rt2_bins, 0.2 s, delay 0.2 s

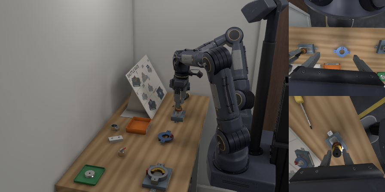R 404 -246 960, 0 0 -100, -91 40 0, 36. L 343 -31 1062, 0 0 -100, 0 100 0, 110. Base. Camera -4 1431 1737, 32 -86 -40, -94 -34 0

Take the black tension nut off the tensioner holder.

0 128 128 128 128 128 44 171 128 128 128 128 128 128 0 128 128 128
